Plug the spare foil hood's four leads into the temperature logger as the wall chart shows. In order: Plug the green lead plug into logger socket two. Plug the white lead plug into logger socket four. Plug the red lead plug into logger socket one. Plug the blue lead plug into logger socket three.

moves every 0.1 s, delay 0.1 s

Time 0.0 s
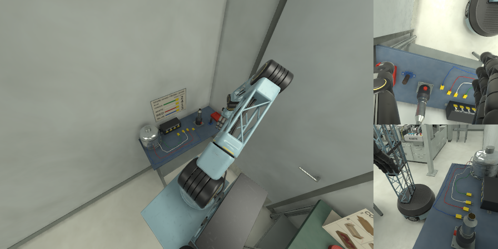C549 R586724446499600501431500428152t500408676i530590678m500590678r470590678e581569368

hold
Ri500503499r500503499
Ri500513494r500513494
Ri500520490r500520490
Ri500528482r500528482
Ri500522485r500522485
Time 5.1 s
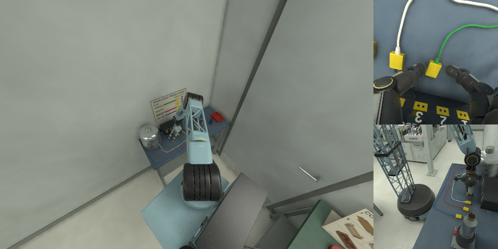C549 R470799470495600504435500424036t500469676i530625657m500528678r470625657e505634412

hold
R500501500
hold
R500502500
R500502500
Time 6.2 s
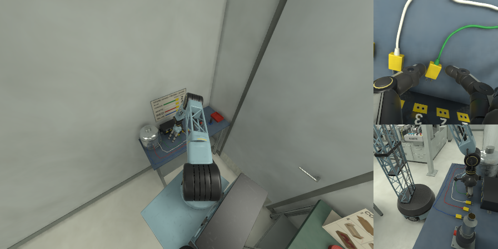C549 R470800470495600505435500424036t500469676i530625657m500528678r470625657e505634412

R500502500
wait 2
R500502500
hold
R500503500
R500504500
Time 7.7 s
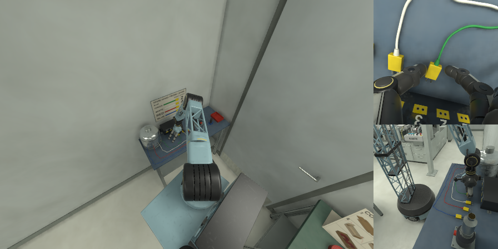C549 R470801470495600505435500424032t500471676i530625657m500526678r470625657e505635412

Rt500504500m500496500
Rt500504500m500496500
Rt500505500m500496500
Rt500504499i500499501m500494498r500499501
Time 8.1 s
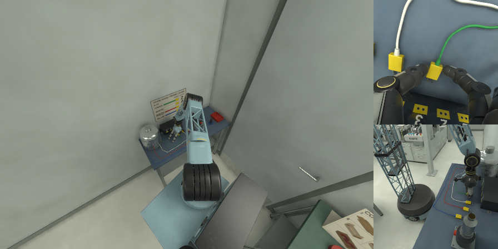C549 R470801471495600505435500424025t500474676i530625657m500523678r470625657e505635412

Rt500512495i500494506m500481492r500494506
Rt500520491i500493506m500469485r500493506
Rt500522490i500493506m500467484r500493506
Rt500522491i500492506r500492506
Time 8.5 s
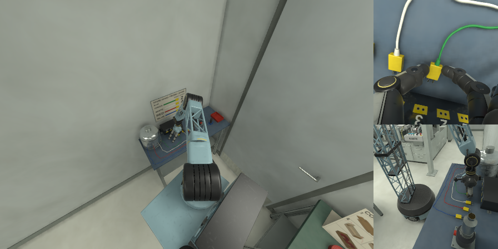C549 R470801470495600505435500424020t500476675i530621660m500520677r470621660e505635412

R500498499i500492506r500492506
R499493499i500492506r500492506
R496483500500501501500i500492505r500492505
R490476500i500492505r500492505
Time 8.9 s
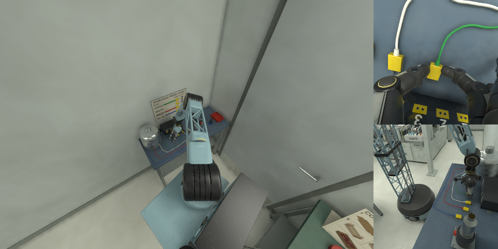C549 R470800470495600505435500424019t500477675i530612667m500520676r470612667e505634411

R477477500500503500500i500493504r500493504
R465484499500504500500i500493504r500493504
R465494500500505500500
R475502500i500495503r500495503
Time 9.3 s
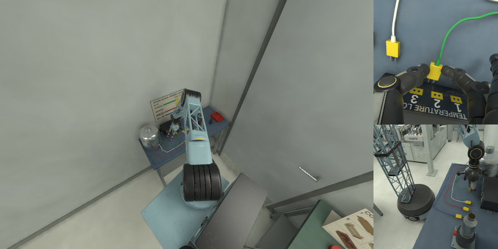C549 R463792470494600505433500426019t500477675i530604672m500520676r470604672e499627412

R488504500499502500500
hold
R499499500
hold
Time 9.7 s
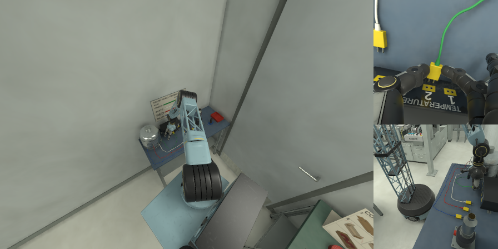C549 R455792470495600504430500429019t500477675i530599675m500520676r470599675e495629411

hold
hold
R498500504
R496500507501500499500
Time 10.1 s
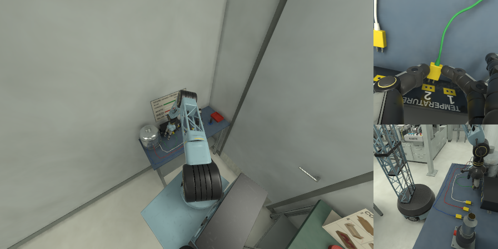C549 R455792470495600504430499429019t500477675i530599675m500520676r470599675e495628411

R494500510
R494500509
R495500509
R495500508
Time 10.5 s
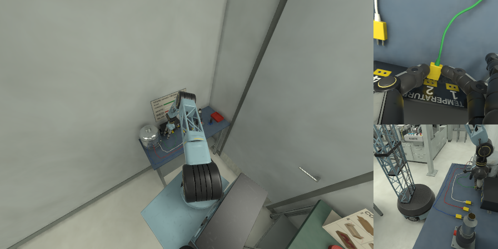C549 R453792474496600505430501429019t500477675i530599675m500520676r470599675e493631411

R494500509
R493499510
R493499510
R493499509
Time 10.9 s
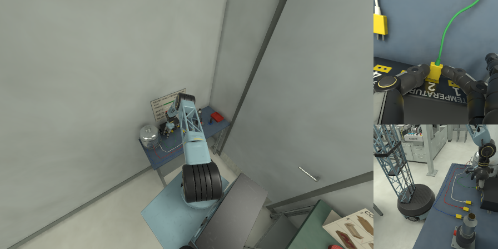C549 R451792477496600505430501429019t500478675i530599675m500520676r470599675e492634411

R493500507
R495500505
R498499501
R501499498
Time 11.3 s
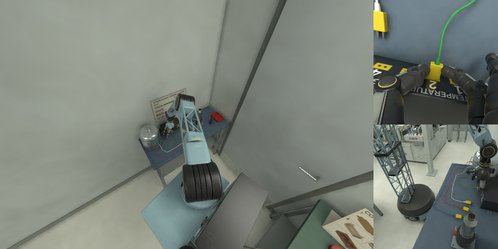C549 R450793478496600505429501429019t500478675i530599675m500520676r470599675e491635411

R501499497
hold
hold
hold
hold
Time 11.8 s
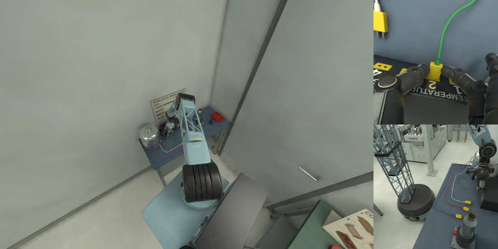C549 R451792477496600506429501429019t500477675i530599675m500520676r470599675e492634410

Rt500511496m500483494
Rt500499500m500499500
Rm500501500
hold
Rt500500499
Rm500501500
Rt500498500m500502500
Rt500498500m500503500
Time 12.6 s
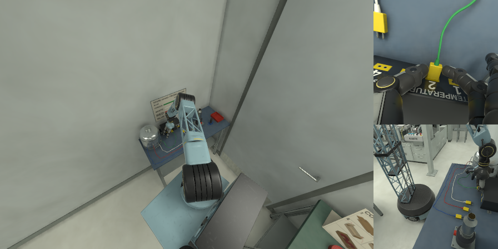C549 R451792477496600505430501429024t500475675i530599675m500522677r470599675e492633411

Rt500498500m500502500
Rt500499500m500501500
Rt500499500i500510494m500501500r500510494
Ri500515491m500502501r500515491
Rt500498501i500515490r500515490
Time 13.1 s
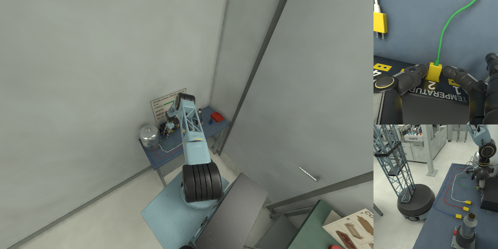C549 R451792477496600505430501429028t500473675i530600675m500524677r470600675e492633411

Ri500514490m500502501r500514490
Ri500511491r500511491
R500499500i500510492r500510492
R501495498
